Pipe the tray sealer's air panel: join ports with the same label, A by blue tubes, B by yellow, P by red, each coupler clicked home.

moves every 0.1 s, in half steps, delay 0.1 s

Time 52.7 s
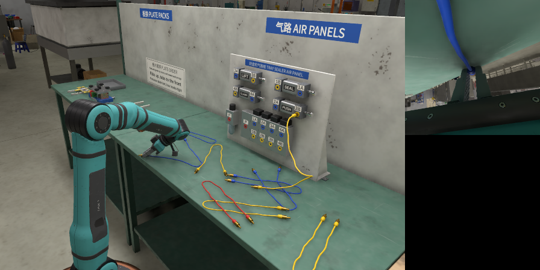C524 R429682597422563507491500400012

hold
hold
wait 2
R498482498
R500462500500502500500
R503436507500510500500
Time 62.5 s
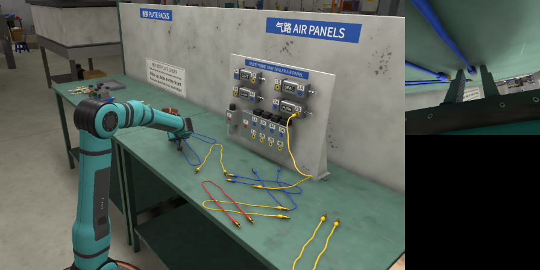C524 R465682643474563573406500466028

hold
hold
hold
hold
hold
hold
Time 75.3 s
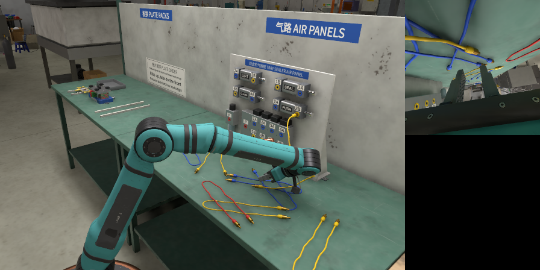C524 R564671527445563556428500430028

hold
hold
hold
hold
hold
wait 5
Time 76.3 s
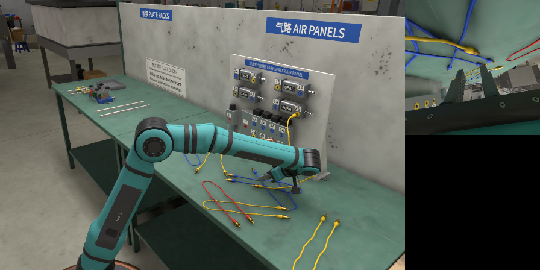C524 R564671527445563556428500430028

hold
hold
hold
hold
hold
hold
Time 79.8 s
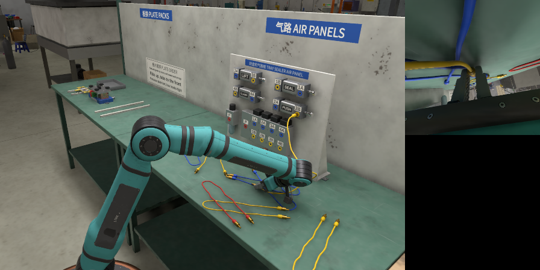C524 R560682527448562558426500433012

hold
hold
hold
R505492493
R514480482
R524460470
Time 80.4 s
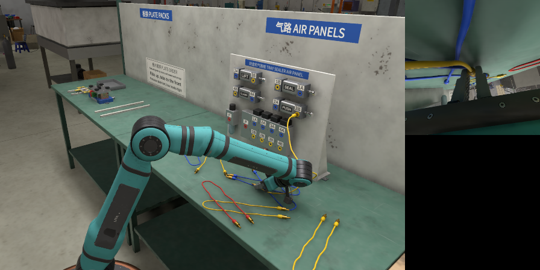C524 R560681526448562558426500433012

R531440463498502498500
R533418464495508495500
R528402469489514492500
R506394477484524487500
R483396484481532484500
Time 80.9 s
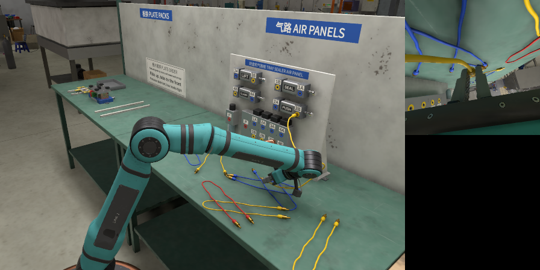C524 R566666520453567558422499438012

R452406493480540486500
R429420501482544488500
R411434506485548491500
R403444508491550494500
R397450515498550498500
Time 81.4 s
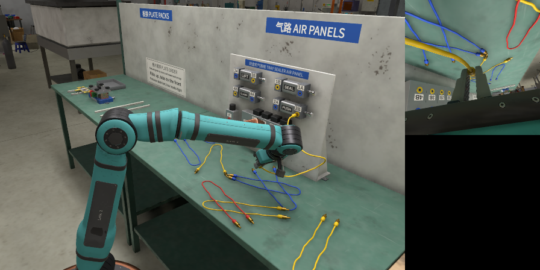C524 R553650519477577560407500464012

R398456523504550501500
R405460541510550502500
R417464562512550500500
R439470584514548501500
R465478601515548499500
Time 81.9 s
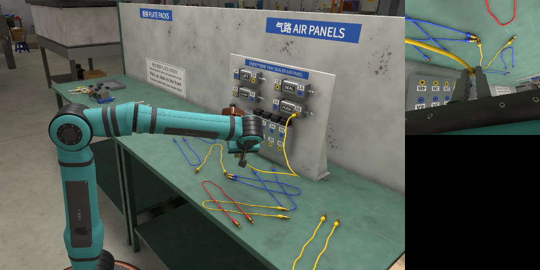C524 R536643528499573568400500498012

R493488611515548499500
R515496615513550496500
R531500616513550496500
R542504614511550496500
R550508611509550496500
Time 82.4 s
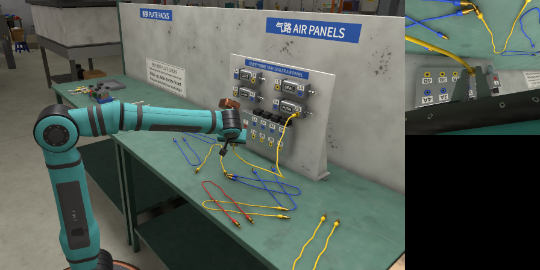C524 R538642551523568570405500531012

R555510608507550495500
R562512603505550495500
R567514598505552495500
R574518591505552495500
R577522586503550496500
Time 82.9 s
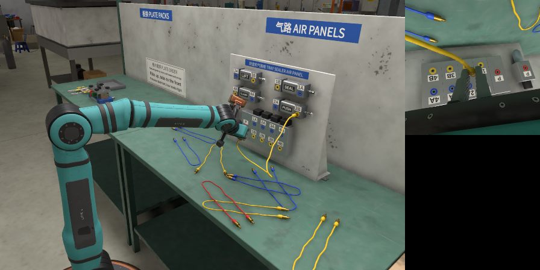C524 R550645571547565559422500563012

R572520571503544496500
R561516552501536496500
R541508530501524496500
hold
hold
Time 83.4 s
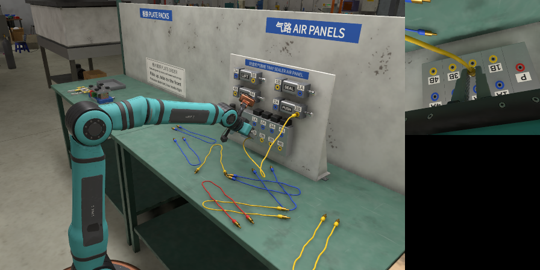C524 R561649581561564547438500579012

hold
hold
hold
hold
hold
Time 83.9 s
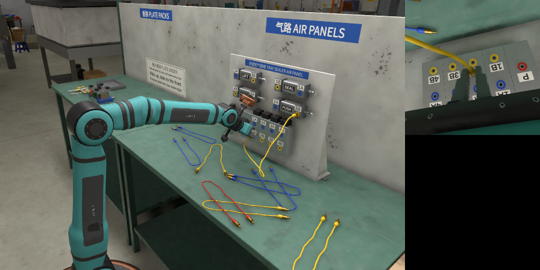C524 R562649581561563547439500579012

hold
hold
hold
hold
hold
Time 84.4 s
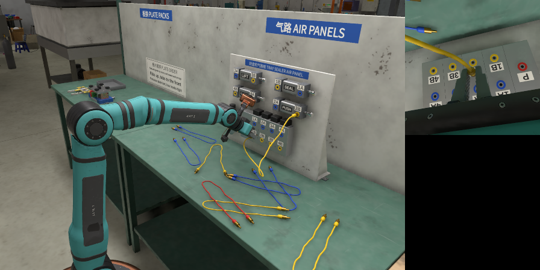C524 R562649581561563547439500579012

hold
hold
hold
hold
hold
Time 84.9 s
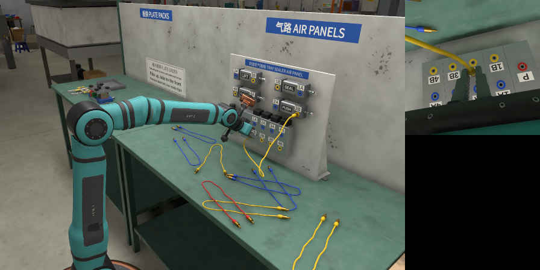C524 R562649581561563547439500579012

hold
hold
hold
hold
hold
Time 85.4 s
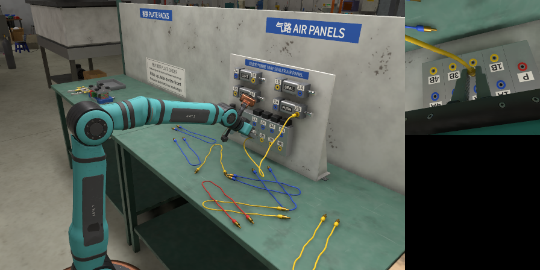C524 R562649581561563547439500579012

hold
hold
hold
hold
hold
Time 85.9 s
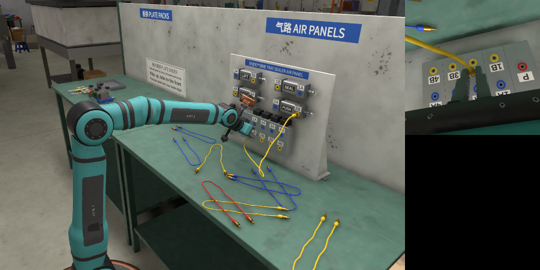C524 R562649581561563547439500579012

hold
hold
hold
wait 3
R502514500500500502500
R506528501
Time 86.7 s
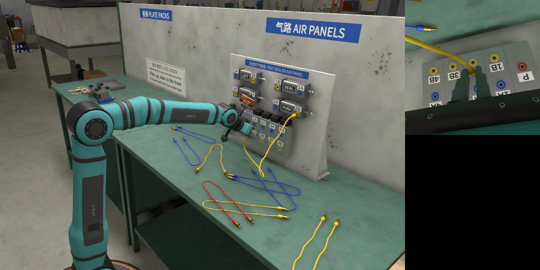C524 R562649581561563547439500579012

R509542504
R513542507
R513534509
R515524509
R515514509
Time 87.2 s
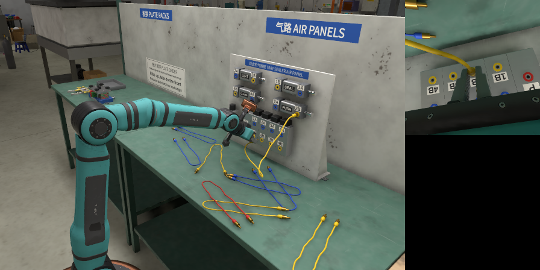C524 R564657583561564547439500579012

R515506509
R514502511
R512498510
R512496510
R511494508
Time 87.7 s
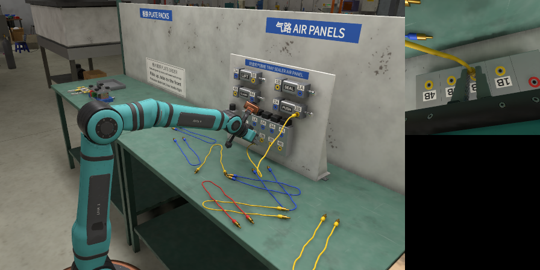C524 R567658585561564547439500579012

R511496508
R511498506
hold
R504498501
R502498500
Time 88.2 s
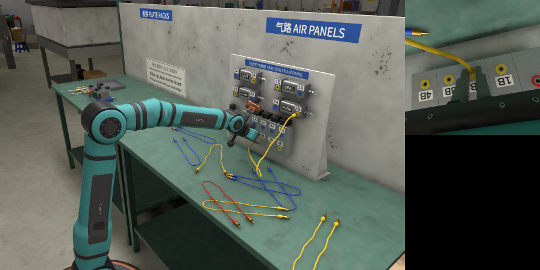C524 R569658587561564547439500579012

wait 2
R504498503
R507500505
R513500509
R516502511
R516502511
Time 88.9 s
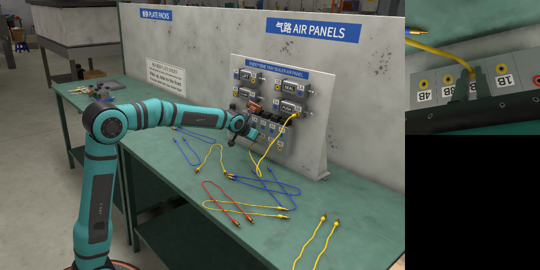C524 R570658588561564547439500579012

R516504511
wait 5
R509504506
R511502508
hold
hold
hold
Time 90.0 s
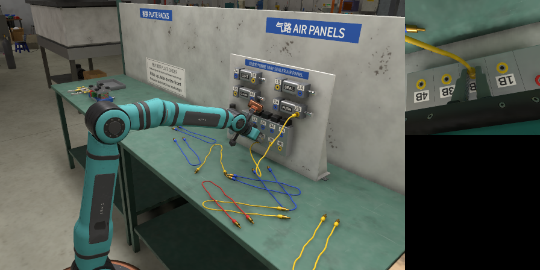C524 R571658589560565547439500579012

R513504509
hold
hold
R504500503
R496496497
R495496495
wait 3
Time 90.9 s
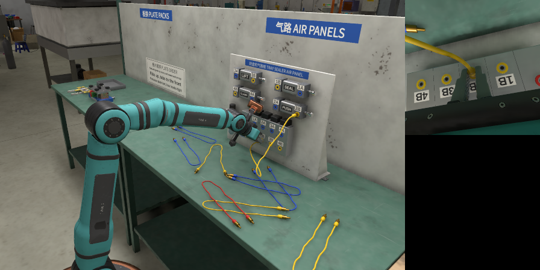C524 R571658588561564547439500579012

hold
R495494495500500500516
hold
hold
hold
R493492495
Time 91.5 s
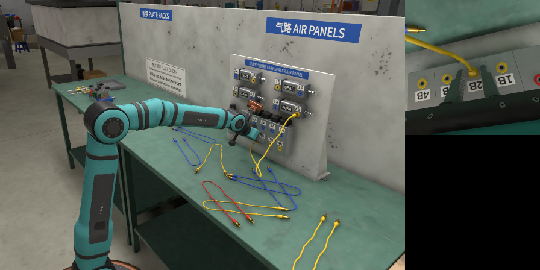C524 R571658588561564547439500579028

R484482487
R468466476
R454448465
R443436457500506500500
R438428452500514500500
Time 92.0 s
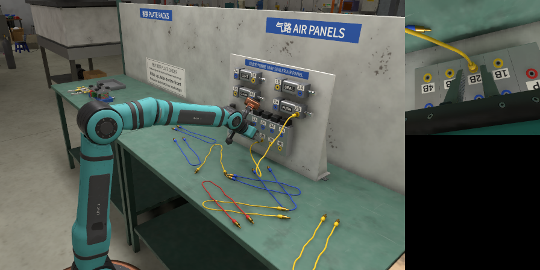C524 R565651584561564547439500579028

R436428449500526500500
R439428448500538500500
R439426446500546500500
R441424446500550498500
R439422448500552498500
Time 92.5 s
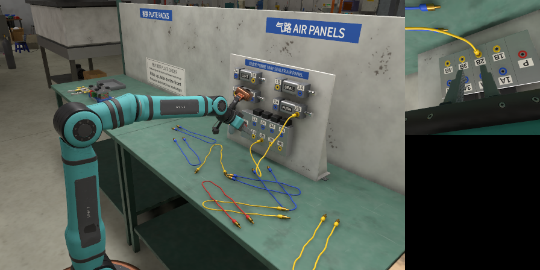C524 R553638574570564531460500592028

R439420448500552498500
R439422448500554498500
R436420449500554498500
R436422451500554498500
R434422453500552498500
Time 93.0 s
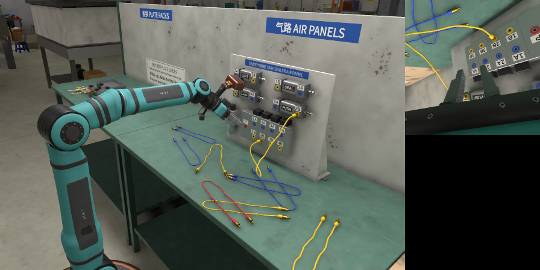C524 R540622564577563504495500600028

R430428452498552498500
R421434453498552498500
R426466462498554500500
R439512476500554500500
R462558495500554500500
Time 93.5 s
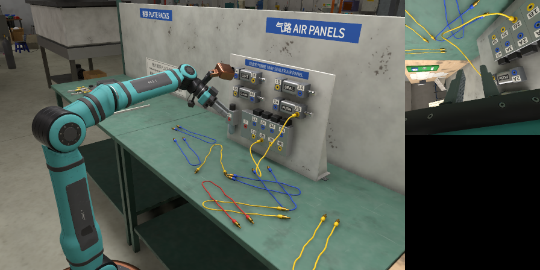C524 R526613555574562474534499594028

R484588507498552500500
R499598514498552502500
R507602518498552502500
R509600518498552502500
R509600516498552500500
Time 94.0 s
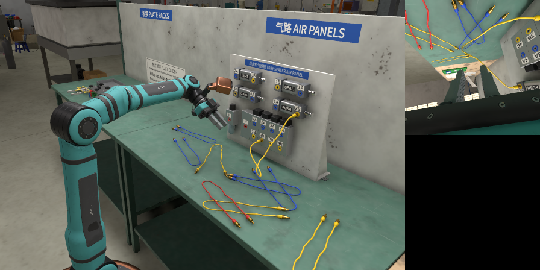C524 R526631558562562451562500578028

R510600514498552500500
R510600512498552500500
R508600510498552500500
R507600507500552500500
R504600501500552500500
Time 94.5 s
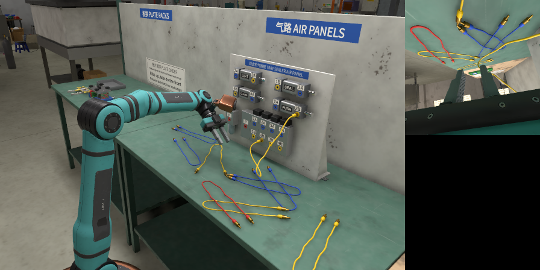C524 R528651561541561432586500551028

R503602494500554500500
R500594490498550500500
R498578489498542502500
R496552489498530502500
R496528491500518500500
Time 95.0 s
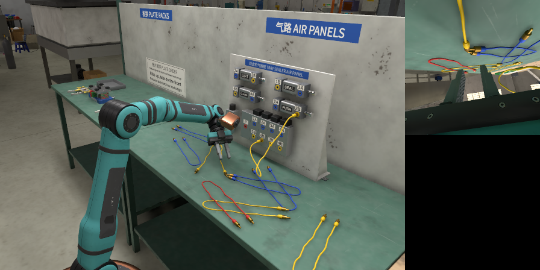C524 R528669560518560422598500522028

hold
hold
hold
hold
R501510492
R503524486500502502500
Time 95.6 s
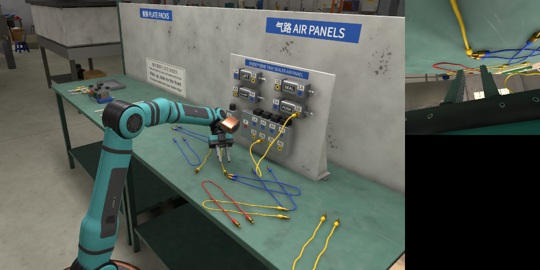C524 R528671559515560422598499518028

R504538480
R502546480500504502500
R501544482
R501536486
R500524492500502500500
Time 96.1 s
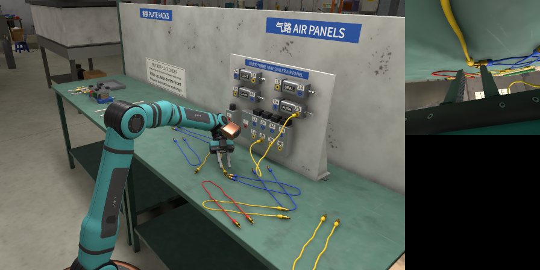C524 R529679556513560421599501516028

R499514496
R498506498
hold
hold
R498498498500500500472
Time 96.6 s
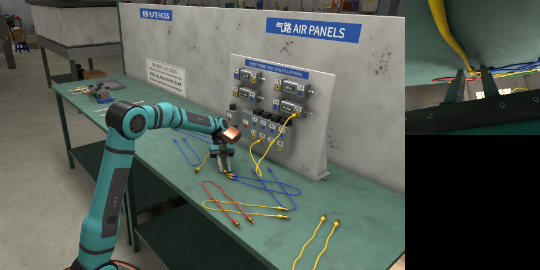C524 R529682556512560421599501516028

hold
hold
hold
hold
hold
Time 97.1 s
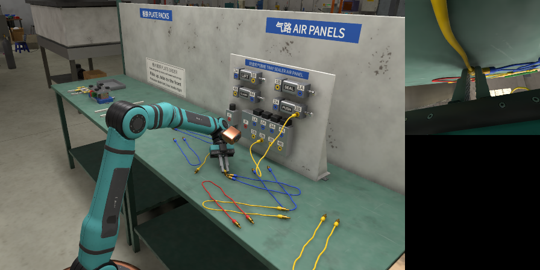C524 R529682556512560421599501516011

hold
R500488500
R500476502
R497458504
R495444503500498500500
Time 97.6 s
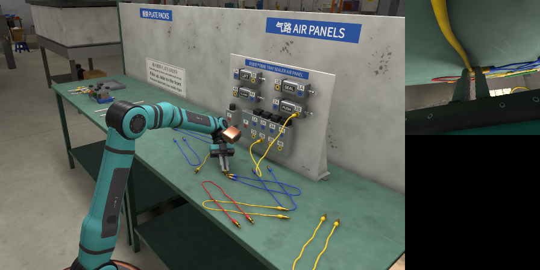C524 R529679556512560421599501516010

R493434503500490500500
R494426501500480500500
R488422498500468498500
R483422493500458498500
R476426489500450498500
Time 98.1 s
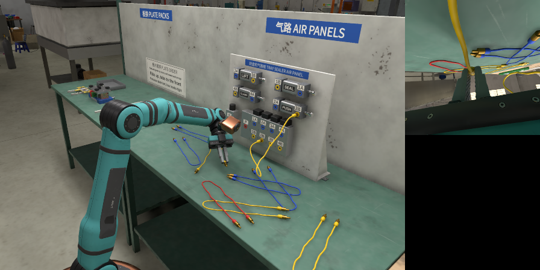C524 R528667557521560423596501527010

R470430484500448500500
R463438479500448500500
R460442476500448500500
R455446471500448500500
R452450473500446500500
